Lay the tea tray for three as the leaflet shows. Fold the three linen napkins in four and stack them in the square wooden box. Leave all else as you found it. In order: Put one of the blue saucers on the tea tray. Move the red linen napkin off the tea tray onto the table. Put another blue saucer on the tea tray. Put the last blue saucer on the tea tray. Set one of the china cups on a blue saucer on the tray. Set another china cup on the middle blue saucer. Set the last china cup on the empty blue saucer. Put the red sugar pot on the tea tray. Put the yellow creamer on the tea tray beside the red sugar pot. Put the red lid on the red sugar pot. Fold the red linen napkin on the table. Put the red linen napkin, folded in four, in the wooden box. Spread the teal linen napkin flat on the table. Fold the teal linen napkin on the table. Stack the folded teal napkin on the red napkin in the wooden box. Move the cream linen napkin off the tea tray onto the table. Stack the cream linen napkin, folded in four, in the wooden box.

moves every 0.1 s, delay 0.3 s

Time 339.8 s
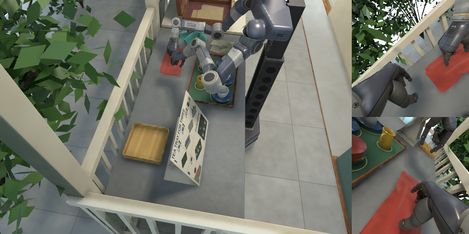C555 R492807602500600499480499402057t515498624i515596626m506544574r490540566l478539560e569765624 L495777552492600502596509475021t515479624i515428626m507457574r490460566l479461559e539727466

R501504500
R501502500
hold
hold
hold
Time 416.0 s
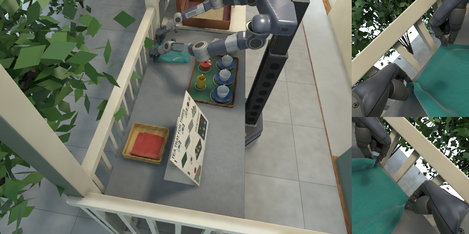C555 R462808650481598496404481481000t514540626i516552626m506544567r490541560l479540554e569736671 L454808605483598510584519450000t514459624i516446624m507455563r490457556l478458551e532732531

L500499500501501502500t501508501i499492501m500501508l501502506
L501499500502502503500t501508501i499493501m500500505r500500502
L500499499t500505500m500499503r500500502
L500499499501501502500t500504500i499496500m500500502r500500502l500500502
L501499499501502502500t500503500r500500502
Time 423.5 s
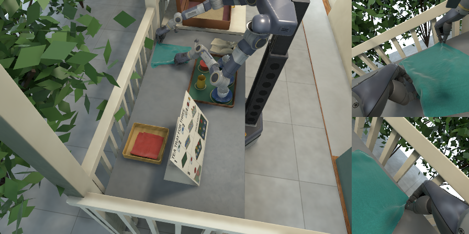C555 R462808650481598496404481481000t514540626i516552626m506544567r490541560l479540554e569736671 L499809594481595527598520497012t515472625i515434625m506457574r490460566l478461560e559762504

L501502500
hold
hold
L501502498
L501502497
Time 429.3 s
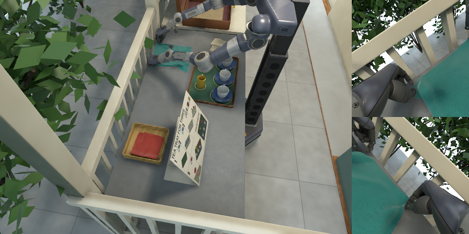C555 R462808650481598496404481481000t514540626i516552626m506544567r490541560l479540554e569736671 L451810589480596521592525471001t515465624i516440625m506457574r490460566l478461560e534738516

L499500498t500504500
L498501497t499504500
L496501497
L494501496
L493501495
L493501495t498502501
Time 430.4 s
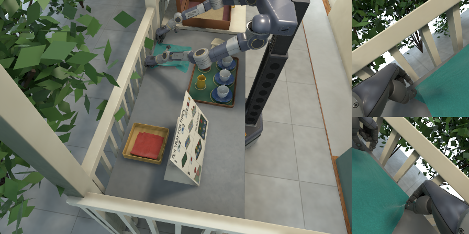C555 R462808650481598496404481481000t514540626i516552626m506544567r490541560l479540554e569736671 L445810586481596522592525471003t516467624i516440625m506457574r490460566l478461560e532734520

Lt497503501
hold
hold
hold
hold
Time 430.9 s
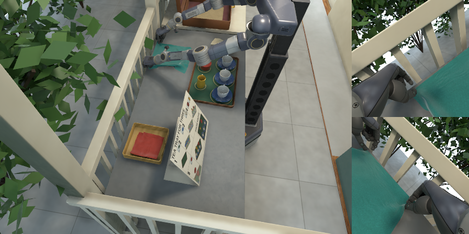C555 R462808650481598496404481481000t514540626i516552626m506544567r490541560l479540554e569736671 L443810586481596522592525471004t515467625i516440625m506457574r490460566l478461560e531732522

Lt497503500
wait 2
Rt501509498i501493498m500500501r500500501l500500501
R501500499t501504498i500498499m500500503r500500502l500500502 Lt497502500
Rt501498499i499503500m500500506r500498504l500499504
Rt501496498i499505499m500500506l500499504 Lt497502500
Rt502497498i499508500r500499503l501499503
Ri499507499r500500502
Ri500503500
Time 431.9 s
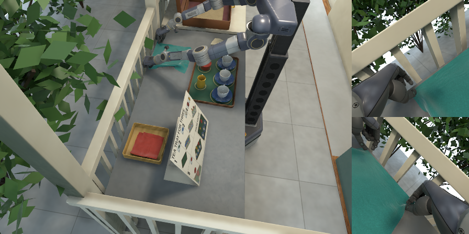C555 R462809650481598496404481481000t514537625i516554626m506544574r490539564l478539559e569736671 L443810586481596521592525471003t514467624i516440625m506457574r490460566l478461560e531732522

Lt498503500
Rt500497500i500502500
hold
R502500499t500495501i499505500 Lt499503501
hold
R501500499
Rt500499500
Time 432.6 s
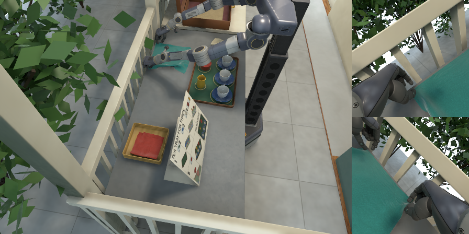C555 R462809650481598496404481481004t515533624i516560625m506544574r490540565l479539559e569736671 L443810586481596521592525471003t514467624i516440625m506457574r490460566l478461560e531732522

R501498499t500497500i500503500
R502496500
R502492502t500497500i500503500
R501487504e499490506 Lt499504501
R503483502500499500500e500489508
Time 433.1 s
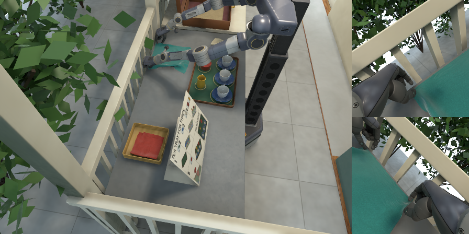C555 R462808650481598496404481481012t515528625i515565625m506544574r490540565l479539559e569736671 L443810586481596521592525471003t514467624i516440625m506457574r490460566l478461560e531732522

R508482498500497500500e505490511
R516485490500494499500e509493513
R524489481501490499500e512496514 L503501499t500503501
R530492474501487499500e513499513
R532492470501486498500e513500511
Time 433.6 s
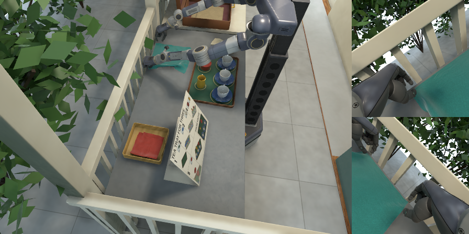C555 R465801650482598495405481476014t515527625i515567625m506544574r490540565l479539559e571731677 L443810586481596521592525471004t515467624i516440625m506457574r490460566l478461560e531732522

R534493469501485498500t500501500e511499510
R534494468500485498500e510499508 Lt499503501
R533494467500485498500i500499500e507500505
R530495466500486499500e504500503
R526498464500487499500
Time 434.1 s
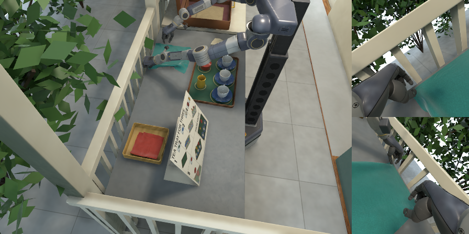C555 R483797634486599493414484452013t515527625i515567625m506544574r490540565l479539559e579730684 L443810586481596521592525471003t515467624i516440625m506457574r490460566l478461560e531732523

R521501460500488499500
R518503457500489499500
R516504456500490500500e486502488 Lt500504501
R514505456500491500500e484502486
R514505456499491500500e484504484
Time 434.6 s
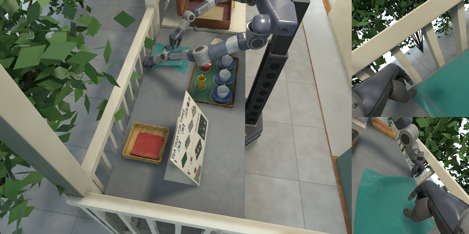C555 R495797613489599490428486432013t515527625i515566625m506544574r490540565l479539559e578731683 L443810586480596521592525471003t515467625i516440625m506457574r490460566l478461560e531732523

R515505456499491500500
R514504457500491500500
R514504458500491501500
R513504460499491501500e486504480
R511503467499493500500 Lt499504500
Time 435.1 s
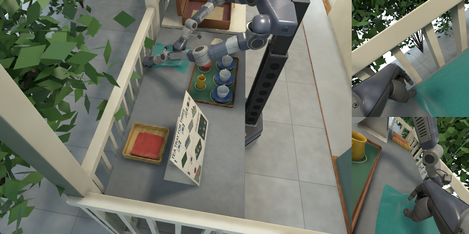C555 R503800589491599488441485421013t515527625i515566625m506544574r490540565l479539559e569732674 L443810586480596521592525471003t515467625i516440625m506457574r490460566l478461560e531732522

R508502478500495500500
R505501487
hold
hold
hold
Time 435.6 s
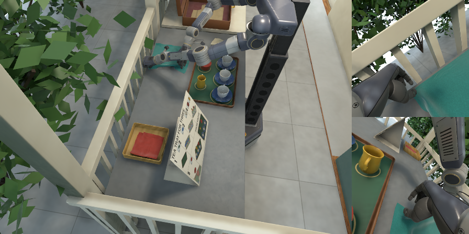C555 R507802574492599487450485415013t515527625i515566625m506544574r490540565l479539559e563734666 L443810586481596521592525471004t515467624i516440625m506457574r490460566l478461560e531732523

hold
Lt499503501
hold
R501500500
hold
hold
R501500500
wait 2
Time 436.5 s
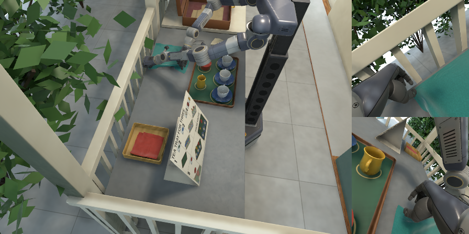C555 R507802573492599487450485415013t515527625i515566625m506544574r490540565l479539559e564734666 L443810586480596521592525471004t515467624i516440625m506457574r490460566l478461560e531732523

R500501499
R500503498
R500506496
R500509494
R499511493
R499511494
R499510495
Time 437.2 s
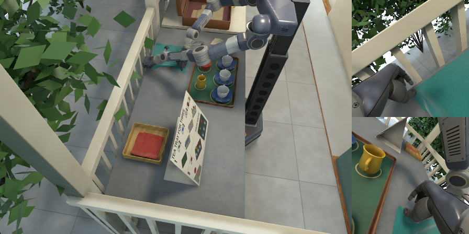C555 R506805572492599487450485415013t515527625i515566625m506544574r490540565l479539559e563736664 L443810586480596521592525471004t515467624i516440625m506457574r490460566l478461560e531732523

R500509496
R500507498
R500505499
R501503499
R502503500500499500500 Lt499503501
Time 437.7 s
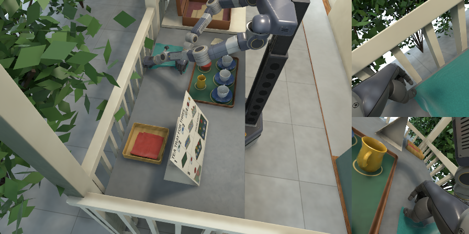C555 R505810569492599487450485415012t515528625i515566625m506544574r490540565l479539559e563739660 L443810586481596521592525471004t515467624i516440625m506457574r490460566l478461560e531732523

hold
R501503500500500500500
Lt499504501
hold
hold
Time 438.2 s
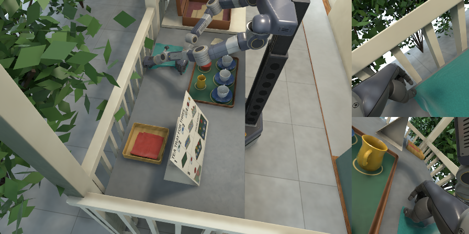C555 R505811569492599487451484414012t515528624i515566625m506544574r490540565l479539559e563740660 L443810586480596521592525471003t515467625i516440625m506457574r490460566l478461560e531732523

R503503500
R504503500e499499500
R506502499t500499500
R508502499
R509502499
R509502499t502497500
R510502499t502496501
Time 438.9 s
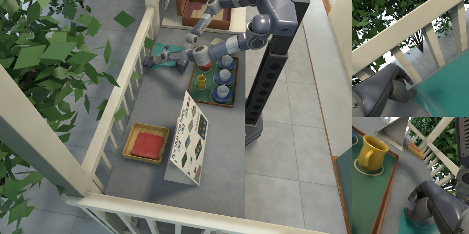C555 R507811569492599487451484414010t514530624i515566625m506544574r490540565l479539559e563739660 L443810586480596521592525471003t515467625i516440625m506457574r490460566l478461560e531732523

R510502499
R509501499t502496501
R509502499t503496501 Lt499504501
R507502500t503496501
R506502500
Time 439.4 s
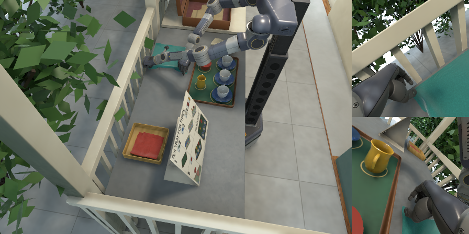C555 R511811568492599486451484414011t514529624i515566625m506544574r490540565l479539559e564739662 L443810586480596521592525471003t515467625i516440625m506457574r490460566l478461560e531732523

R505502499
Rt503495501 Lt499504500
hold
hold
hold
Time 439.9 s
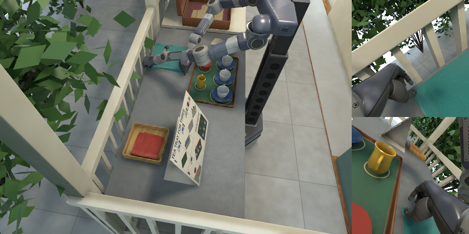C555 R512811568492599486451484414012t514528624i515566625m506544574r490540565l479539559e565740662 L443810586481596521592525471004t515468624i516440625m506457574r490460566l478461560e531732522

R503500500 L503499499
R502497501t504495502 L503496499i500499500
R501492504500501500500 L504491498
R499487507500502500500t501498500i500501500 L506486497t500502500i499497500
R497485516500505500500t498502499e503492512 L509484495499500499500t501500500
R495485525501509500500t497502499i499503500 L513483493498500498500t501502500i500495500
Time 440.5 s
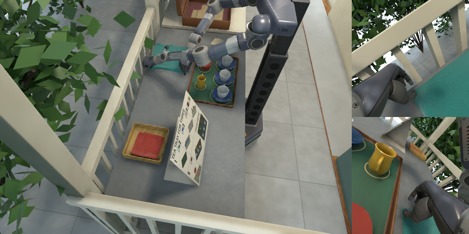C555 R512808569492599487450484415017t518523626i515566625m506544574r490540565l479539559e565739663 L444808585481596521592525471007t514471625i516439625m506457574r490460566l478461560e531732520

R494486534501512499500 L516484491498499497500i500495500
R493486539501514499500t499498500i500503500 L517484490497499497500t500503500
R492487540502515499500i500502500 L518486490497499497500t500504499i499495500
R492489539502516498500t500497500i500503500e517499517 L518488490497499496500t500504500e500489485
R492492537501516498500t500497500i500503500e516499514 L518490492497498496500t500505500i500495500e500489488
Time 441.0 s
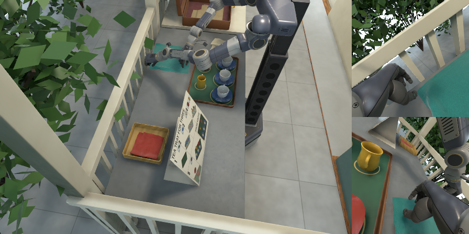C555 R509801584491599489436486425017t515525625i515569625m506544574r490540565l479539559e572738673 L450800581484597518593521471013t515473625i515434625m506457574r490460566l478461560e531728508

R492493536501516498500i500503500 L518494494497498497500t500504500i500496500e501492490
R493494534502516498500t500496500i500504500 L519496495497498497500t500505500i500495500
R492495533502516498500 L519496495497498497500
R492496533501516498500t500495500i500504500 L519496494497499497500t500505500i500495500
R493496533501516498500t500497500 L519497495497499497500
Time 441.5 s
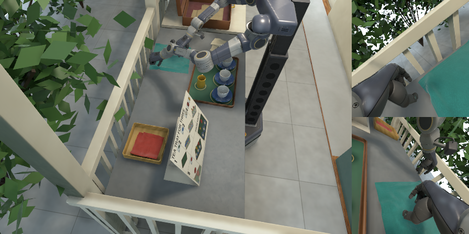C555 R504797605492600494415490448023t515521625i515573625m506544574r490540565l479539559e582739681 L459796576489599512595514473022t515479624i515427625m506457574r490460566l478461560e532724500

R493496532502516499500t500495500i500505500e507500504 L518498495497498497500t500505500i500495500
R493496532502516499500t500497500i500503500 L518498497497498497500
R492497530501516498500t500495500i500505500 L518498498497498498500t501505500i500495500
R492498528500516498500i500503500 L518498500498497498500i500497500e499497500
R492499526500516499500t500495500i500505500 L518499502498497498500t500505500i500495500
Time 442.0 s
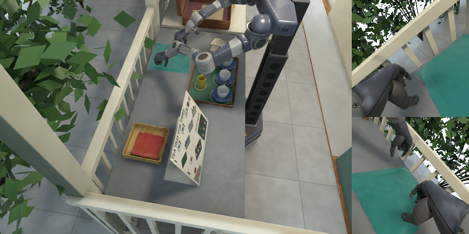C555 R500795624494600498403494476032t515514625i515579625m506544574r490540565l479539559e588740683 L469795573494600506597508476032t515486624i515420625m506457574r490460566l478461560e533722496

R492499525501516499500i500503500 L518499503498497498500i500497500
R492499523501515498500t500495500i500505500 L517500503498497498500t500505500i500495500
R493499521500514499500 L515500503498498498500i500497500
R495500516500510500500t501497500i500503500e496498499 L512500502499499498500t500503500i500497500
R497500510501506499500i500502500 L508499501499499499500
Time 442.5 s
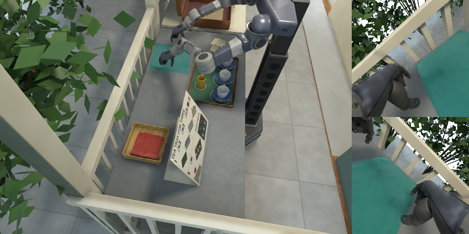C555 R496794638497600500400497506041t515508625i515585625m506544574r490540565l479539559e588742682 L478794574496600502598504481041t515492624i515414625m506457574r490460566l478461560e533722496

R499499504501503500500 L504499500
hold
R501499500500500500500
hold
hold
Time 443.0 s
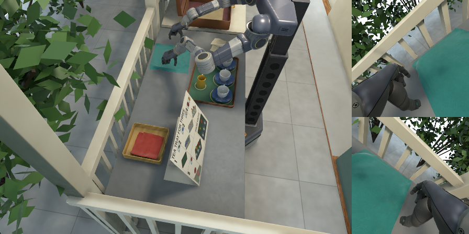C555 R494794643498600500402498517046t516506625i515589625m506544574r490540565l479539559e587741682 L482794574498600500598502483045t515495624i515412625m506457574r490460566l478461560e533722497

hold
hold
hold
L500500500
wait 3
R501503499 L502503500
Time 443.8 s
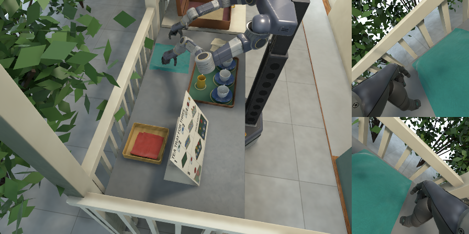C555 R494794644498600500402498517046t516506625i515589625m506544574r490540565l479539559e587741682 L482794574498600500598502483045t515495624i515412625m506457574r490460566l478461560e533722497

R500508499 L502507502
R499514499 L503514504e499506507
R498519500 L504519505500500499500e499509510
R498522500 L504522506e500512511
R498522500500500500500 L504522506e501513511
R499519499 L504519505e501511510
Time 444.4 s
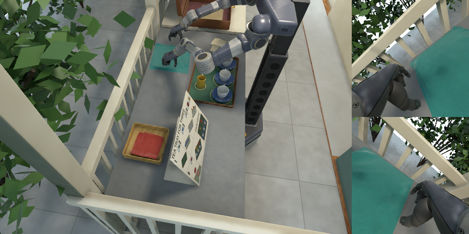C555 R493802644498600500401498517046t516506625i515589625m506544574r490540565l479539559e587743681 L483802576499600500598501483045t515495624i515412625m506457574r490460566l478461560e533725499

R499515499500500500500 L502515503
R500510500 L501510501
R501506500 L502507500
R501504500 L501504500
L501502500
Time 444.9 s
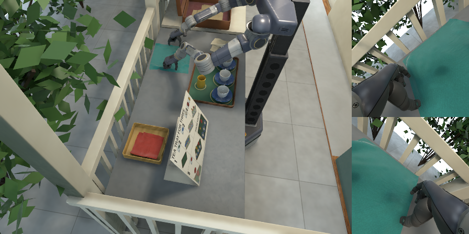C555 R492810643499600500401499517046t516506625i515589625m506544574r490540565l479539559e587747678 L484810579499600500598501483045t515495624i515412625m506457574r490460566l478461560e534731503

R501501500t499500500
hold
Rt499500499
hold
hold
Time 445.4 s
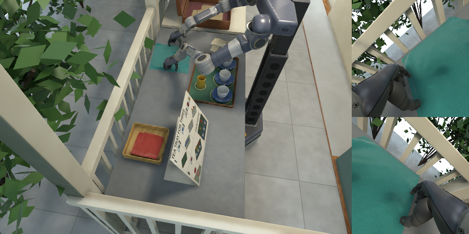C555 R492811643499600500401499517046t515505625i515589625m506544574r490540565l479539559e587747677 L484811579499600500598501483046t515495624i515412625m506457574r490460566l478461560e534731504

Rt499500500
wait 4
R501501500
hold
hold
hold
L501501500500500500500t501501500
hold
Rt499500501
hold
Rt500501500 Li500501500
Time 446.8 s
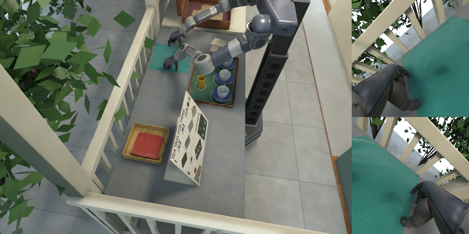C555 R492811643499600500402499517046t515505625i515589625m506544574r490540565l479539559e587747677 L484811579500600500598500483046t515495624i515412625m506457574r490460566l478461560e534731504

Rt500505500i500495500m500500499r500501500 L500500500t500495500i500506500m500500499l501500499
R500502500t500508500i500492500m500500497r500501498l500500498 Lt500490500i500510500m500500497r500500497l501500497
R499501500t500501500i500499500m500499500r500500501l500501500 L499501500t501488500i501511500
Rt500506500i500497500r500500501 L499501500t501489500i501510500m500500497r500500497l501500497
R499502500t501510500i501492500m500500498r500500498l500501498 L499501500t501491499i501508499m500500497r500500497l501500497
R498501500t501512500i501490500m500500497 L498501500t500494499i500505499l500500498
Rt501513499i501491499m500500497 Lt500498500i499500500m500500499r500500499l500499500
R499502500t500512499i500492499m500500497r500500497l501500498 L499501500t499502501i499496501m500500503r500500502l500500502
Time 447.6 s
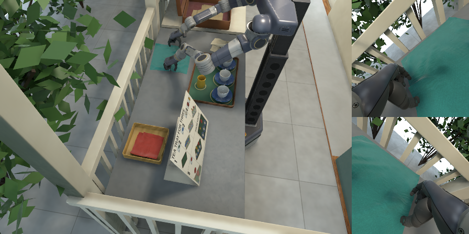C555 R491811644499600500402499517041t515507624i515583625m506543574r490540566l479540559e586747677 L483811579500600500598500483029t515485624i516424625m506457571r490460563l479461556e534731504

R499502500m500500497l501501498 L499500500t500504501i500494501m500500505r500500504
R499501500t500505500l500500498 L499501499t500502500i500497500r500500504
R498501501t501501500i500501500m500500501r499500500l501500500 L499501500i500498500l500500502
Rt500497501i499505501m500500504r500500502l500500502 L499501500t499501500
Rt500496501i499507501m500500506l500500502 Ll500500502
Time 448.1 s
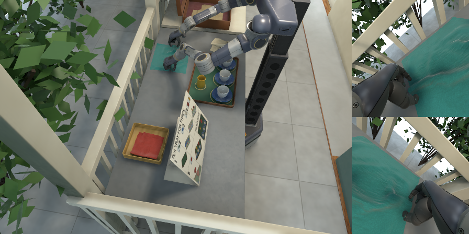C555 R490811644499600500401499517021t515521624i516570625m506543568r490540561l479541555e585747677 L482811579500600500598500483028t515483624i515423625m506457573r491460564l479461557e534731504

Rt500496501r500500502
Rt500495500i500503500r500500502l500500502
R501502500t500495500r500500502
Rt500495500r500500502 Lt500499500
Rt500495500r500500502l500499501
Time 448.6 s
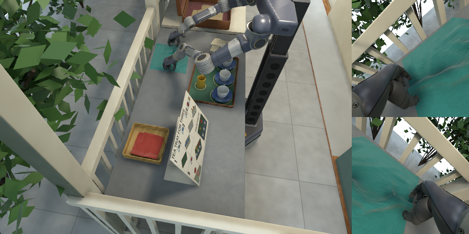C555 R490811644499600500401499517026t515519624i515577625m506543574r490540564l479540557e585747677 L482811579500600500598500483030t515485624i515423625m506457574r491460566l479461559e533731505

Lt499498500
hold
R501501500t500501501i500498500l500499501 L501500499t500496500i500502500
Rt500504500i500496499l501500500 Lt500496500i500504500
Rt501509499i501491499m500500497r500500497l501500498 L500500499t501492499i501508499m500500498r500500498l500500498
R501501500t501511499i501490499 L500500500t501490499i501510499m500500497r500500497l501500497
Rt501510499i501492499m500500497r500500497l501500497 Lt501490499i501509499m500500497
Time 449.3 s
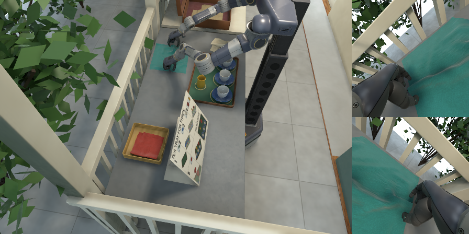C555 R490811644499600500401499517028t515517624i515575625m506543574r490540566l478539559e585747677 L482811579500600500598500483027t515482624i515424625m506457574r491460566l479461559e534731505

Rt500508499i500494499m500500497r500500497 Lt500492499i500507499m500500497r500500497l501499497
R500500500t500507499i500495499m500500497r500500497l500500498 Lt500494499i500506499m500500497r500500497
Ri500495499m500500497r500500497l500500498 L500499500t500495499i500505499m500500497l500500498
Rt500504500m500500497r500500497l500500498 Lt499506502i499494502m500500502r499499504l500501504
Rt500501500i500499500m500500497l500501498 Lt499507502
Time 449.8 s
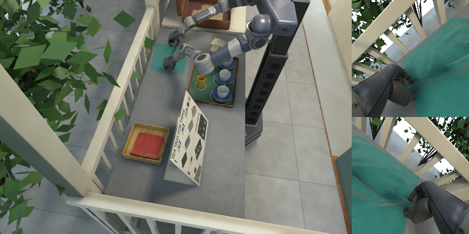C555 R490812644499600500401499517008t516530623i516563623m507543569r491540561l479539555e585747676 L482811579500600500598500483007t516469623i516437624m506457569r491460561l479460555e533731505

Rt500502500i500499500r499501498l500501498 Lt499504501i499496501m500500506r500500505l500500504
Rt500503500i500498500m500501498 L501500499m500500502r500500502
R500499500i500497500m500501498r500501498l500501499 L500500499t500497500i500504500m500499503
Rt500504500i500496500r500501499l500501499 Lt500495499i500503499m500499501
Rt500504499i500496499m500501499r500501499l500501499 L500500500t501491498i501507498m500500499r500500497l500500498
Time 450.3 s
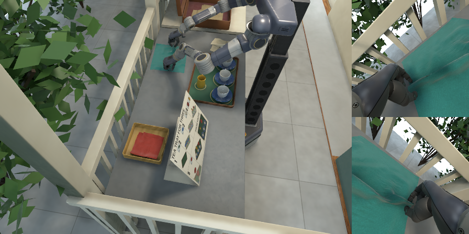C555 R489812644499600500401499517003t516534623i516559623m507544565r490541558l479540552e585747676 L481811579499600500598500483013t515473624i515432625m506457573r490460566l479461559e533731505

R500500499m500501499r500501499 Lt501490498i501509498m500500497
Rt499500500i500499500r500502499 Lm500500497r500500497l501500497
Rt499498501i499502501m500500501r500501500l500500501 Lm500500497r500500497
Ri500501501m500499503r500500502 Lt500497499i500503499m500500497r500500497l501499498
Rt500503499i500496499m500500502r500500501 Lt499497499m500500497r500500497l500500498
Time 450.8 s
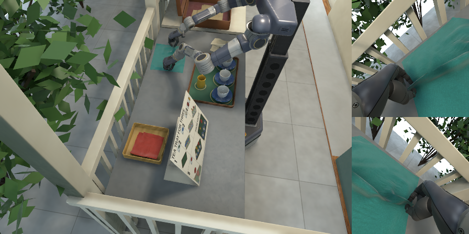C555 R489812644499600500401499517000t516537622i516556623m507545563r490542556l478542551e585747676 L481811579500600500598500483000t516463622i516442623m507456571r490460563l479461557e533731505

Ri501495499m500501500l501500500 Li500502500m500500497r500500497l500500498
Rt501504499i501495499r499501499l501500499 Lt500497500i500502500m500500497l500500498
Rt500503500m500500499l500500499 Lm500500497r500499497l500499498
Rt500502500i500498500m500500499r500501499 Lt500497500i500503499m500500497l500499498
Rt500501500i500499500r500500499 L500500499t500499500i500502500m500499498
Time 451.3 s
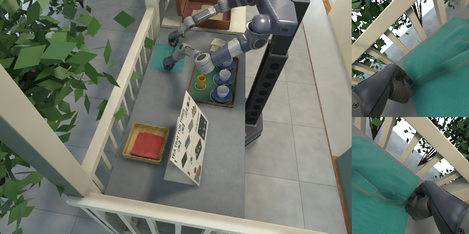C555 R489812644499600500401499517000t516538622i517555623m507545564r490543557l479542552e585747676 L481811579499600500598500483000t516461622i516444623m507456566r490460559l479460554e533731505

Rt500499500i499500500m500500501r500499501l501500501 Lt500500501i500500501r499498499l500499499
Rt500498501m500499503r500499502l501499502 Lt500502501i500499501m500500501r499499501l500500501
Ri500501501m500499504r500499503l501499503 Lm500500503r500500502l500500502
Rm500499504r500499503l501499503 Lt500501501i500501500m500501505r500501504l501501503
Rt500503499i500497499 Lt500496499i501505498m500500503r500500502
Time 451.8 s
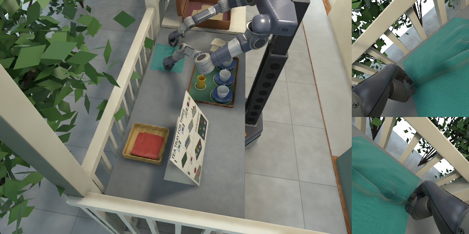C555 R489812644499600500401499517000t516538623i516556624m507544565r490542558l479541553e585747676 L481811579499600500598500483000t516461623i516442625m507456564r490458557l478459552e533731505

Rt500507498i501493497m500500499r500500499l500500499 Lt500493498i501507498m500500499r500499499l500500499
Ri501493498m500500497r500501497 Lt500493498i501507498l500499498
Rl500501498 Lm500500497r500499497
Rm500500497r500501498l500501498 Li501507498m500499497l500499498
Rm500501498r500501498 L501500500t500493498r500499498
